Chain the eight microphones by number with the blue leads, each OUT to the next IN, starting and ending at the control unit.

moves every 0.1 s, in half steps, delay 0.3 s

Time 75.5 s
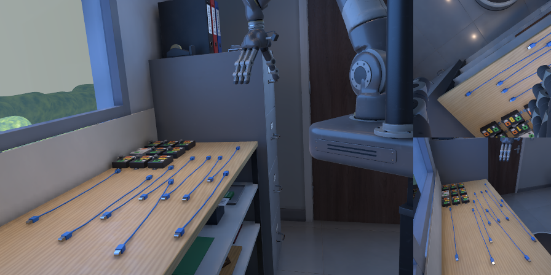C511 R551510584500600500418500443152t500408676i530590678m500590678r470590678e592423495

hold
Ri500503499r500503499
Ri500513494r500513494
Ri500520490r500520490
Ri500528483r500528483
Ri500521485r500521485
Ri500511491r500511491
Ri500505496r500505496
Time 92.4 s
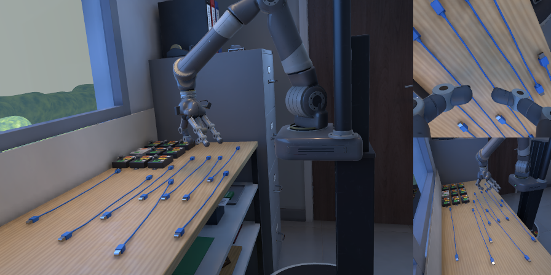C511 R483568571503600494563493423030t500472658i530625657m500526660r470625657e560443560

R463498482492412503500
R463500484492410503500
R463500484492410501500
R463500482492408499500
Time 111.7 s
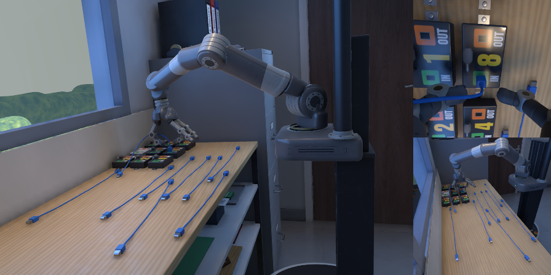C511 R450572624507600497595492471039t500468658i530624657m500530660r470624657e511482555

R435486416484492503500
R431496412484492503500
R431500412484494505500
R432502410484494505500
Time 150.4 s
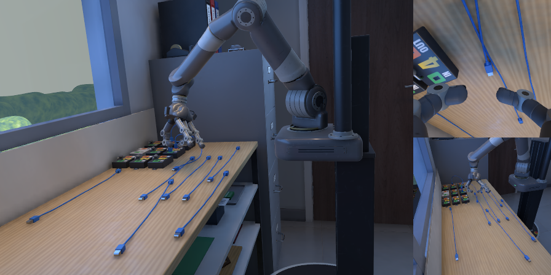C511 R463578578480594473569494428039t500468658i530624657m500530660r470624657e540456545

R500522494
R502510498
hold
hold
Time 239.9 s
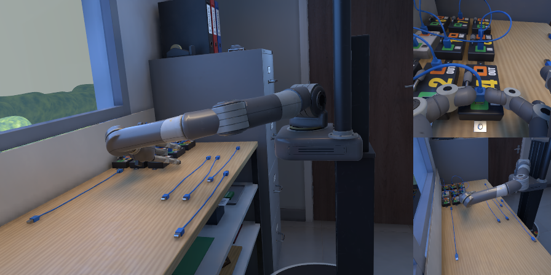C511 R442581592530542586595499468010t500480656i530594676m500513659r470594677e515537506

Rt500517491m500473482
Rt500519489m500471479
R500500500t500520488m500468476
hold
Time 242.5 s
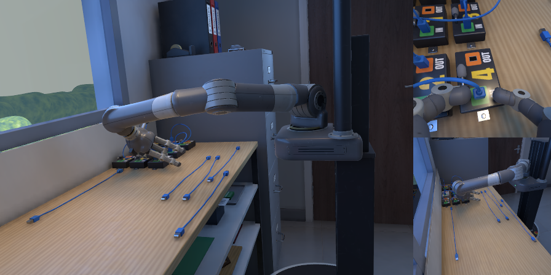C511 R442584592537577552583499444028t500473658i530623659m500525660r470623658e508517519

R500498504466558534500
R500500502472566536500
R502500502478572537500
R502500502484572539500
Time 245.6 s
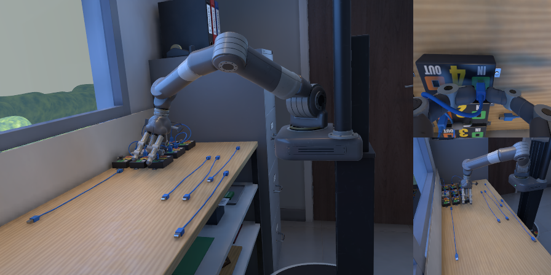C511 R441583591476597500471493405011t500479658i530625657m500513660r470624657e520488520

R500496500i500492506m500466472r500492506
R500494500i500492506r500492506
R500484500t500524484i500492506m500464471r500492506
R498468500i500492505r500492505
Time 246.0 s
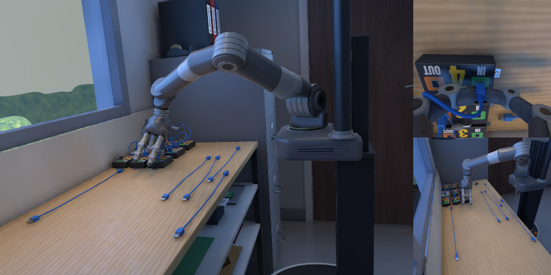C511 R441583591477597500470493405006t500483657i530616664m500512660r470616664e520488520

R490454501i500492505r500492505
R475444508i500492505r500493504
R455444515i500492504r500492504
R434452522498498500500e467506548
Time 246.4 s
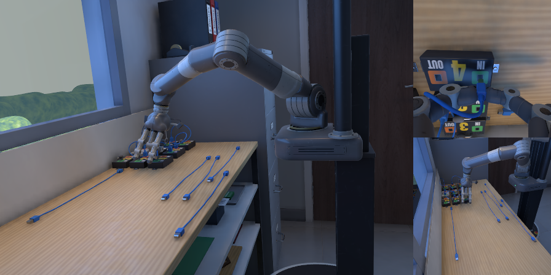C511 R439575591476597500471493405006t500483657i530606671m500512660r470606671e521485521

R416470527i500496502r500494503
R402486530498496500500i500495502r500494502
R400500530496496500500
R404512532
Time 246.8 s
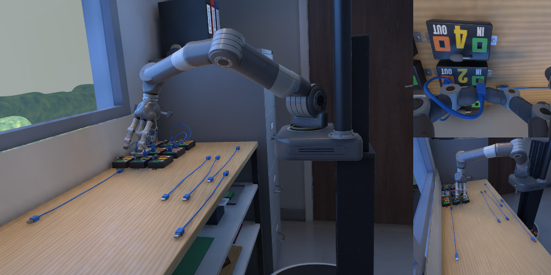C511 R426567596477597499471493405006t500483657i530599674m500512660r470599674e515486531

R418524527498496502500
R441534518
R463534512
R482528503
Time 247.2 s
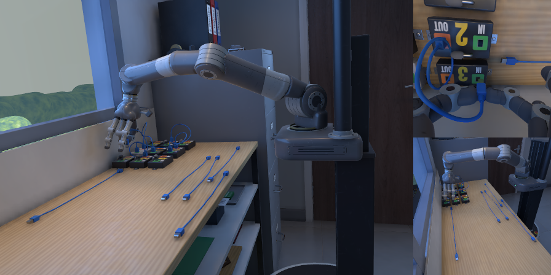C511 R406569602479598497474491404006t500483657i530595676m500512660r470594676e503496550

R494518500
hold
hold
hold
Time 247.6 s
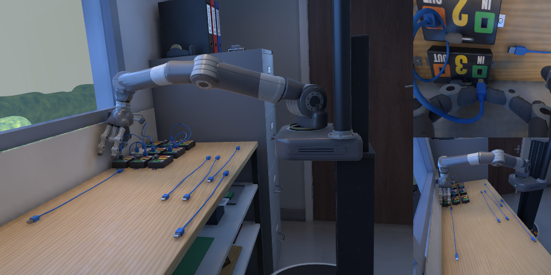C511 R401575604478597497474491404006t500483657i530595676m500512660r470594676e501502555

R500508500
R498516500
R498526500502498500500
R500530502
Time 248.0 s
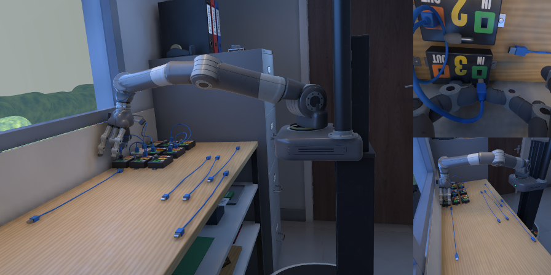C511 R401576604477597497474491404006t500483657i530595676m500512660r470594676e500502555

R500526500
R500520500
R500514500
R500510500
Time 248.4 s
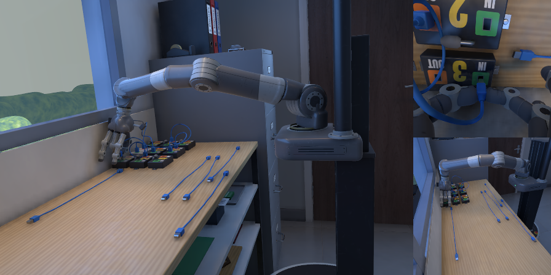C511 R400582604477597497475491403006t500483657i530595676m500512660r470594676e500505554

hold
hold
hold
R500512500
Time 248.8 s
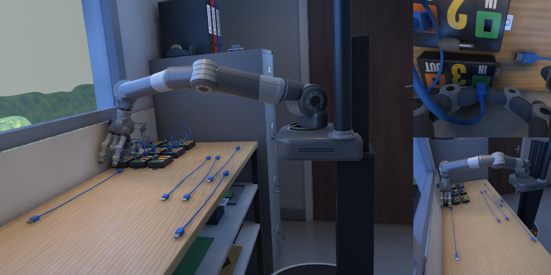C511 R401583604477597497475492403006t500483657i530595676m500513660r470594676e499505554

R500518500
R500524500
R500528502
R500534500
R500540500
R500542500
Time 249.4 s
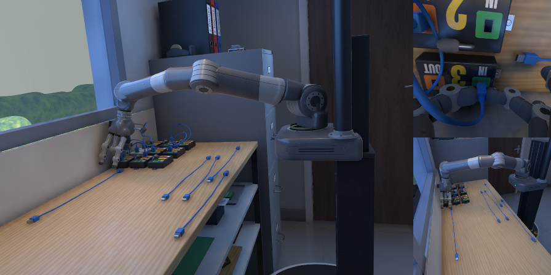C511 R400584604477597498475492403006t500483657i530595676m500513660r470594676e499506553

R500532500
Rt500521489m500463473
hold
hold
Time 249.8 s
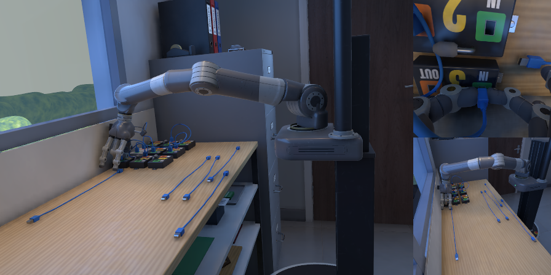C511 R400587604477597498475492403005t500485654i530595676m500513659r470594676e499507553

hold
R502516502
R502510502t500517491i500504498m500468478r500505498
R502508502t500506498i500515492m500485491r500517491
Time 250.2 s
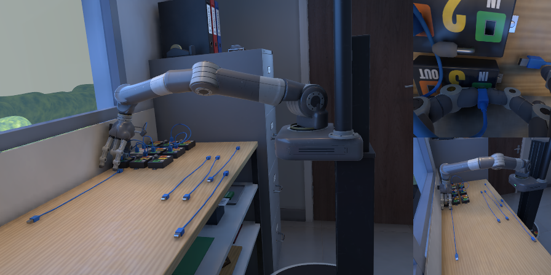C511 R400587604477597498475492403005t500485654i530595676m500513659r470594676e499507553

Rt500495503i500522487m500503500r500524486
R500504502t500492503i500520487m500508501r500519488
R500498500t500491504i500515489m500508501r500513491
R500488500500502500500t500492504i500510492m500507501r500509493
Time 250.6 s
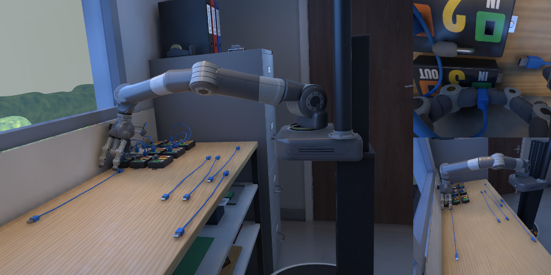C511 R400587604477597497475492403006t500484655i530604672m500514659r470604671e499507553

R500480500502502500500t500493503m500502500e502498492
R500476500t500498501
R500478500502500502500t500501500m500499500
R500482500
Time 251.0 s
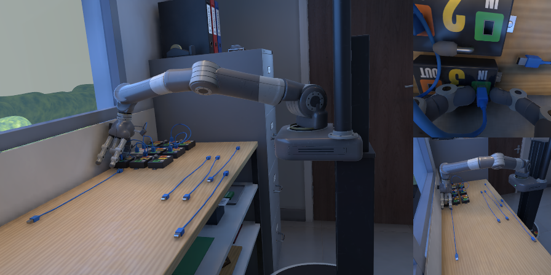C511 R400585604477597498474492404023t500476658i530623658m500522660r470623659e499506553

R500490498
hold
hold
hold
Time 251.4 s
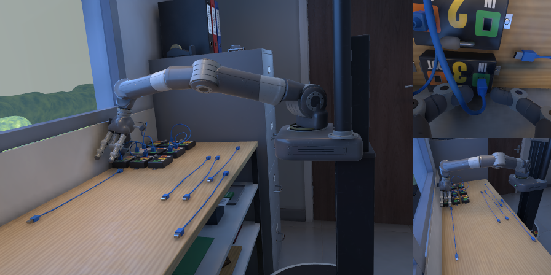C511 R401580604476597499474493404022t500476658i530624657m500522660r470624657e500505552

Rt500505500m500495500
R498500500
Rm500495500
Rt500504500m500495500
Rm500495500
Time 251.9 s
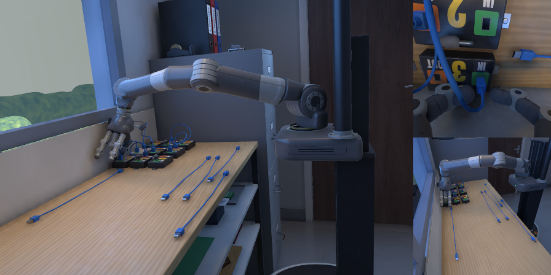C511 R400580604476597499475493404016t500479658i530624657m500518660r470624657e500505552

Rt500504499m500495500
Rt500504499m500495500
Rt500500499m500499499
R500502500t500502498i500498502m500495497r500498502
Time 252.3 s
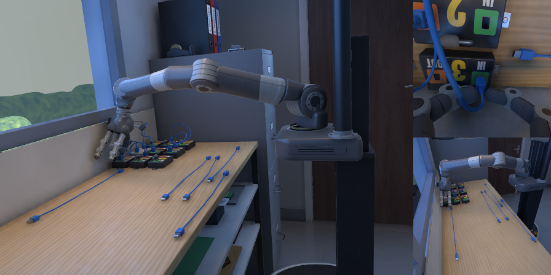C511 R400580604476597499475493404007t500483659i530624657m500513660r470624657e500505552

Rt500503498i500496503m500494497r500497503
Rt500504498i500495504m500493497
Rt500505498i500495504
Ri500496503m500492496r500498501
Rt500506497i500497503m500491496r500498501
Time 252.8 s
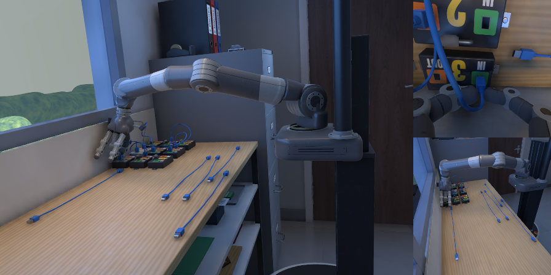C511 R400580604476597499475493404006t500483658i530621660m500512660r470623659e500505552

hold
Ri500498502m500490495r500496503
Rt500507496i500499501m500489494r500495504
hold
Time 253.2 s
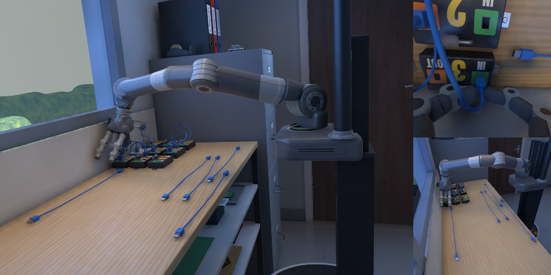C511 R400580604476597499474493404006t500483658i530618663m500512660r470619661e500505552

Rt500508496i500501499m500488493r500497502
hold
Rt500509495m500486492r500498501
Ri500499501m500485492
Rt500510494i500497502m500485491r500499501
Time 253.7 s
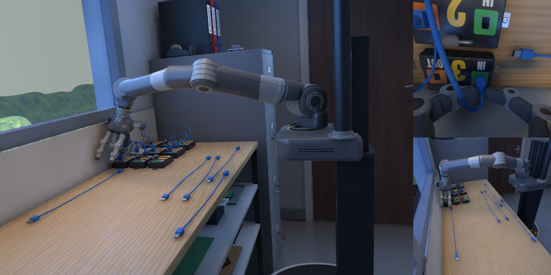C511 R400580604476597499474493404006t500483658i530617664m500512660r470614665e500505552

hold
Ri500499500m500483490r500498501
Rt500511494i500498501r500498502
Rt500511493i500496502m500482489r500498501
R500506500
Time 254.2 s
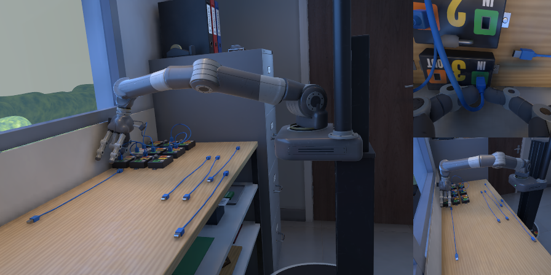C511 R400580604476597499474493404006t500483658i530614665m500512660r470611667e500505552

R500510500t500512493i500497502m500480488r500498501
R500518500
R500526500t500513492i500498502m500479487r500499501
R500534500
R500538500t500514492i500498501m500477486r500498501
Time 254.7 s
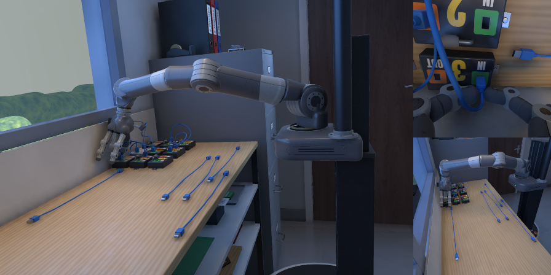C511 R400580604476597499474493404006t500483658i530610668m500512660r470609668e500505552

R500544498
R502542498t500515492i500498501m500476486r500498501
R502544498
R502546498
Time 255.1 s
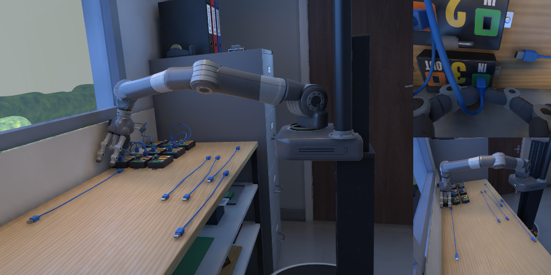C511 R400582604475597500474493404006t500483657i530607670m500513659r470607669e499506552

Rt500516492i500498501m500474486r500498501
hold
Rt500517491i500498501m500472485r500498502
hold
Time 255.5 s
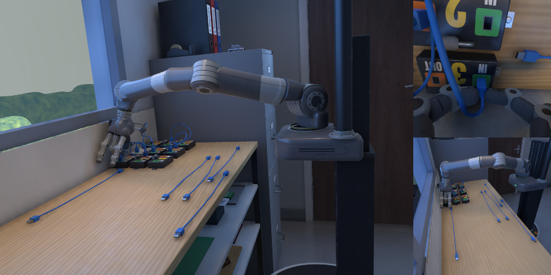C511 R400583604475597500474493404007t500484656i530605671m500514658r470606670e499506552

hold
R502526496t500509496m500484493r500499500
R502514496t500500501m500499500r500501499
R502510498t500498500m500501500r500501499
R502508498t500497499m500503500
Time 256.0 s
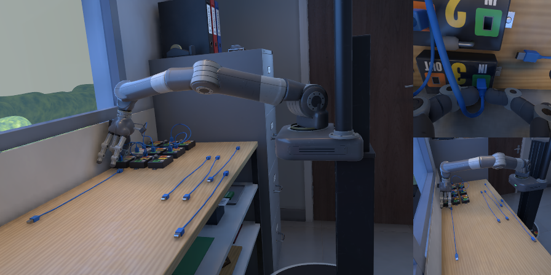C511 R400583604476597500474493404007t500483657i530604671m500513658r470604672e499506552

R500500498t500496500m500504501
R500486498t500491501i500506497m500509501r500506496
R502468500500502500500t500485502i500512492m500513502r500512492
R506456500500504500500t500489501i500514490r500514491
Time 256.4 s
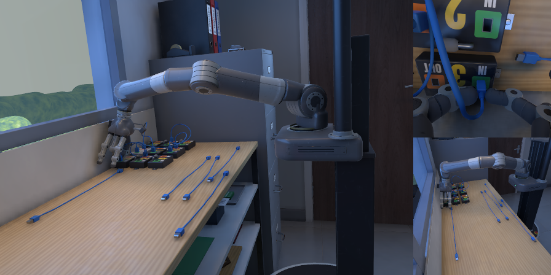C511 R400583604477597499474493404012t500480656i530604671m500516658r470605671e500506552

R514446501500508500500t500494501i500513491m500507501r500511492
R526442500500512500500i500509493r500508494
R546448501502522502500r500505496
R562460502502530502500i500503498
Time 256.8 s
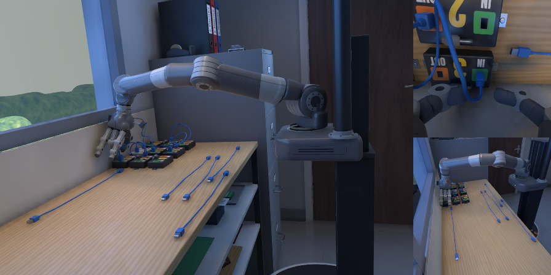C511 R402574604476597500471493404036t500469658i530619662m500528660r470619662e502501551

R576476501502538502500r500501499e539468426
R584490503502542502500
R588498504502544500500r500501499
R590500504502546500500r500502498
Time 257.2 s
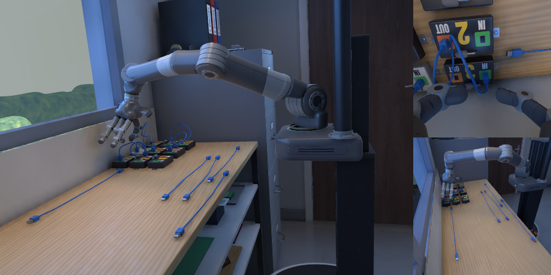C511 R415565604475597506451493413038t500468658i530625657m500529660r470624658e509491538

R592502504504546500500r500503497
R590502502504544500500
R590500502504544498500e538506440
R590500504504546498500e534512444
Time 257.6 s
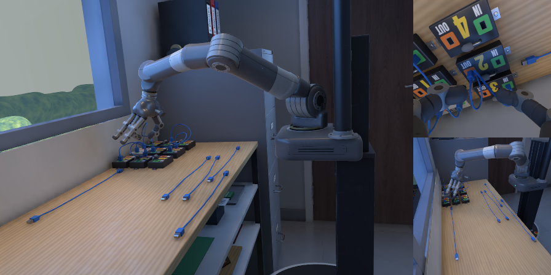C511 R434565605476596516425492434038t500468658i530625657m500529660r470622659e519487523

R590502504504546498500e533512448
R590502504504546498500e533514454
R592502504504546498500e533516456
R592502504504546498500e529518460
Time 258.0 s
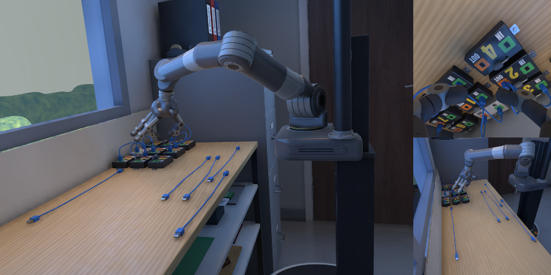C511 R457565605484595526406493468038t500468658i530625657m500529660r470622659e527488510

R594510504504546498500e524522461
R592524504504546498500e520528465
R582548503502542496500e508538470
R572568503502536496500e500542476
